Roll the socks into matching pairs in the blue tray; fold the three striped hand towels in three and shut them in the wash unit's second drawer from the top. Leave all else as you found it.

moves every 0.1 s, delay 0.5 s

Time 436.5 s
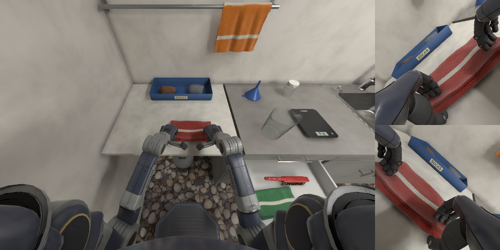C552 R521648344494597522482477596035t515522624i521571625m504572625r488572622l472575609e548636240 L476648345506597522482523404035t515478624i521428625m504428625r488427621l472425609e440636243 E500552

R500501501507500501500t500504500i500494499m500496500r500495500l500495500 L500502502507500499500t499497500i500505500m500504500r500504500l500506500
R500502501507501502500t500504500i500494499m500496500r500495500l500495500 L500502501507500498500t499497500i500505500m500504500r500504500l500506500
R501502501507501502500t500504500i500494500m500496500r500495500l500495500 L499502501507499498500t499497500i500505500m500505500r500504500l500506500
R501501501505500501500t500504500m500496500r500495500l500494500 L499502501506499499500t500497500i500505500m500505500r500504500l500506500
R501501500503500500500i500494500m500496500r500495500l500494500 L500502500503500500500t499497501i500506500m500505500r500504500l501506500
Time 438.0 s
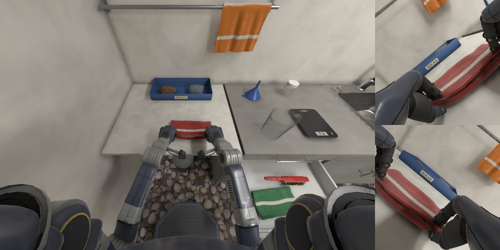C552 R522648348490589544484455588007t516531625i522554627m504554627r487548622l472550610e543634228 L476648348510590543484545412006t516467626i522447626m504445627r488446621l472451610e442635232 E500552

Rm501489494 Li499520491
Rt505534485 Lm500511495
R501501500 L500501500t503466484
R501499500 L500499500
R500496500i499478490 L500497500
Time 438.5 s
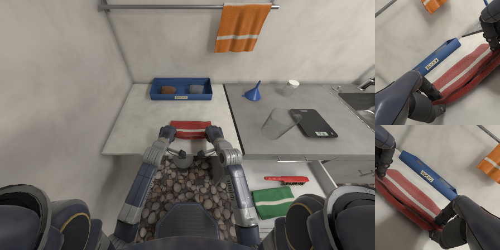C552 R521648348490589544484455588004t514534625i518552626m504553626r487547621l472549610e543634228 L477648348510589544484545412003t514465625i518447626m504446626r488451622l472451610e442635232 E500552

R500494501 L500494501
R500490502 L500490501
R500487502 L500487501t503466484i497521491
R500485502499500500500 L500485502
R500483504 L500483504499500500500t503466484
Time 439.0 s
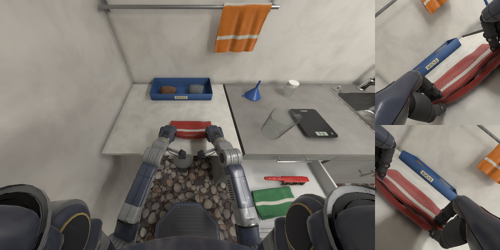C552 R522647348490590544484455588003t515535625i520553626m504553626r487547621l472549610e543634228 L476647348510590543484544412002t516464625i522448626m503448626r488452622l472451610e442635232 E500552

R500480507498500500500 L500480506498500501500
R500478509497500499500 L500478509497500501500t503465484
R500476509 L500476510497500500500
R500474509498500500500 L500474509497500500500
R500473506497499500500 L500473506497500501500m502509495
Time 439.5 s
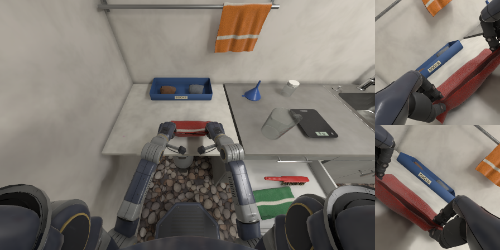C552 R522640349490590542484457589002t515535625i521553626m504553626r487547621l472549610e546635234 L476640350510590543484544412001t516464625i521448626m503449625r488453622l472451610e441635237 E500552

R499473503497499499500 L500473503497500501500e494496533
R500473501497500499500 L500473501497500501500
R500473499496500500500 L499473499497500501500
R500474498496500500500e512490534 L500474498497500501500
R500477498497500499500e511490530 L500477498497500500500
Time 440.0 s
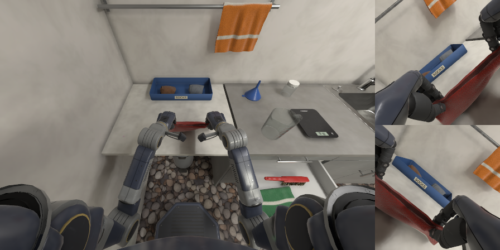C552 R522629354491592538483461590002t515535625i521553626m504553626r487547621l472549610e551636247 L476629354509592538483539409001t516464625i521448626m503449626r488453622l472451610e440636250 E500552

R500482498498500499500 L500481498498500500500
R500487498 L500487498498500501500
R500492498499500500500 L500493498
hold
L499499499
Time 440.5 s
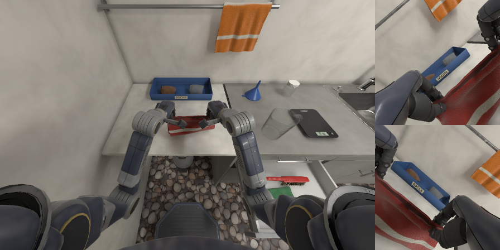C552 R522615354492594532482467593002t515535625i521553626m504553626r487547621l472549610e558632266 L476615354508594533483534407001t516464625i521448626m504449626r488453622l472451610e438632267 E500552

hold
hold
hold
hold
hold
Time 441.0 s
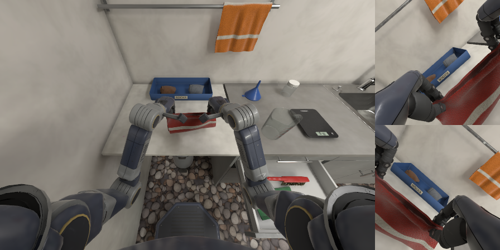C552 R521610354492595530482469593002t515535625i521553626m504553626r487547621l472549610e560629273 L476610354507595531483531407001t516464625i521448626m504449626r488453622l472451610e438630274 E500552

hold
hold
hold
hold
hold
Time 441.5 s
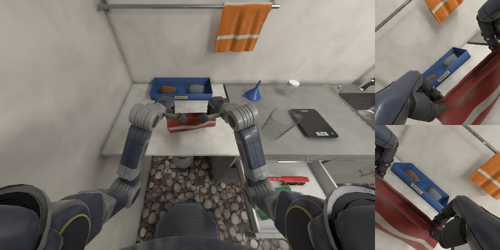C552 R521610354492595530482469593002t515535625i521553626m504553626r487547621l472549610e560629273 L476610354507595531483531407001t516464625i521448626m504449626r488453622l472451610e438630274 E500552

hold
hold
hold
hold
B499499500
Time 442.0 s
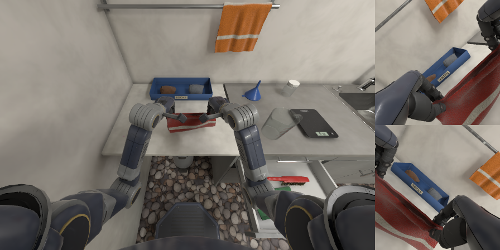C552 R521610354492595530482469593002t515535625i521553626m504553626r487547621l472549610e560629273 L476610354507595531483531407001t516464625i521448626m504449626r488453622l472451610e438630274 E500552

B493493500
B483484500
B472474501
B464467501
B459462501
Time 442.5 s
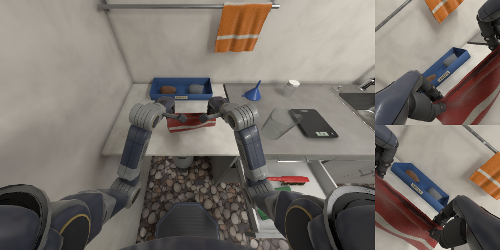C552 R521610354492595530482469593002t515535625i521553626m504553626r487547621l472549610e560629273 L476610354507595531483531407001t516464625i521448626m504449626r488453622l472451610e438630274 E500552

B458460501
B459461501
B463465501
B469471501
B478479500
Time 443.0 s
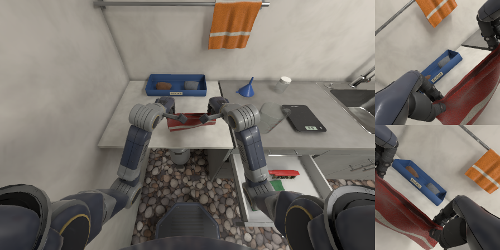C553 R522610353492595530482469593002t515535625i521553626m504553626r487547621l472549610e558629274 L477610353507595531483531407001t516464625i521448626m504449626r488453622l472451610e436630276 E500552

B489490500
B497495500
B500491500
B499482500
B497472500
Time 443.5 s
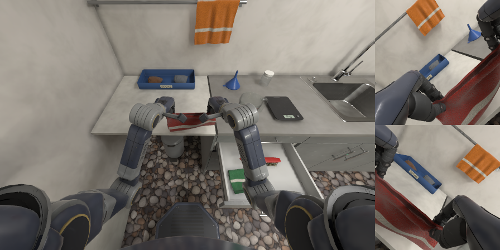C552 R521610354492595530482469593002t515535625i521553626m504553626r487547621l472549610e557629275 L476610354507595531483531407001t516464625i521448626m504449626r488453622l472451610e436630276 E500552

B495462500
B494455500
B493449500
B493444500
B493439500
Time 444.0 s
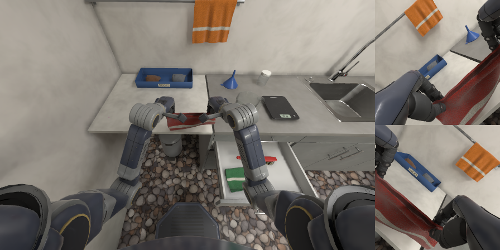C553 R522611353493595530482469593002t515535625i521553626m504553626r487547621l472549610e561629272 L477611354508595530483531406001t516464625i521448626m504449626r488453622l472451610e439630273 E500552

B492437500
B492435499
B492435499
B492437500
B492440500
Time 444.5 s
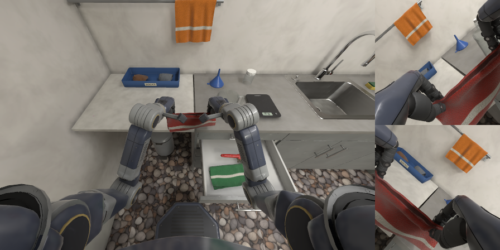C552 R522610354493595530482469593002t515535625i521553626m504553626r487547621l472549610e557629273 L476610354507595531483531407001t516464625i521448626m504449626r488453622l472451610e435630274 E500552

B493444500
B494449500
B495456500
B495463500
B496472500
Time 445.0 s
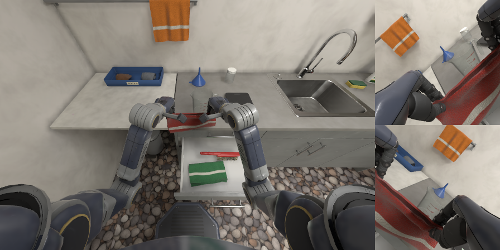C552 R521610354492595530482469593002t515535625i521553626m504553626r487547621l472549610e559629273 L476610354507595531483531407001t516464625i521448626m504449626r488453622l472451610e437630274 E500552

B498481500
B499491500
hold
hold
hold
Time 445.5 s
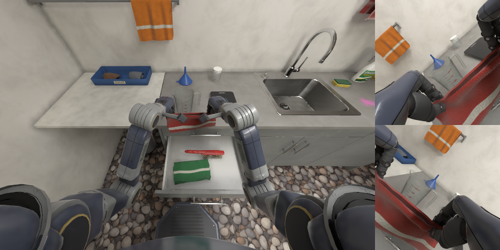C552 R521610354492595530482469593002t515535625i521553626m504553626r487547621l472549610e557629273 L476610354507595531483531407001t516464625i521448626m504449626r488453622l472451610e435630274 E500552

hold
hold
hold
hold
hold
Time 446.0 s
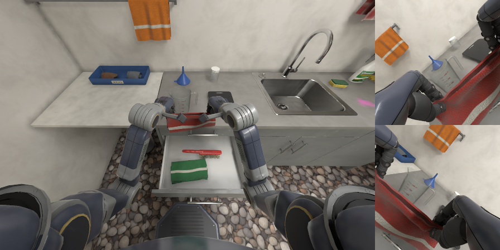C552 R521610354493595530482469593002t515535625i521553626m504553626r487547621l472549610e560629273 L476610354507595530483531407001t516464625i521448626m504449626r488453622l472451610e438630274 E500552

R499506496 L499506496
R498514493499500500500 L498514493499500500500
R498521490 L498521490
R498526489499500500500 L497526489499500500500
R497531488498500500500 L497531488498500500500
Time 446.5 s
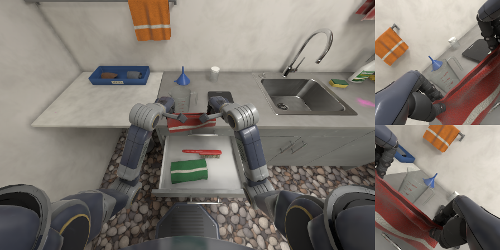C552 R521610354492595530482469593002t515535625i521553626m504553626r487547621l472549610e559629273 L476610354507595531483531407001t516464625i521448626m504449626r488453622l472451610e438630274 E500552

R497533488498500500500 L497534488498501500500
R497535490498500500500 L497535489498501500500
R498535491498500500500 L498535491498500499500
R499535492498500500500 L499535492498500499500
R500535493 L499535493498500500500
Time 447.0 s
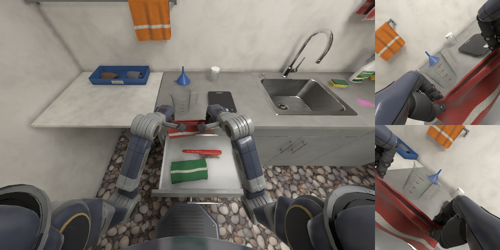C552 R520623349492596528482471594002t515535625i521553626m504553626r487547621l472549610e556634259 L475623349507596528483529406001t516464625i521448626m504449626r488453622l472451610e438634260 E500552

R500535495499500500500 L499535495498500500500
R499535495498500500500 L499535496
R500536496 L499535496499500500500
R500536497 L500536497
R500536497499500501500 L500536497499500500500
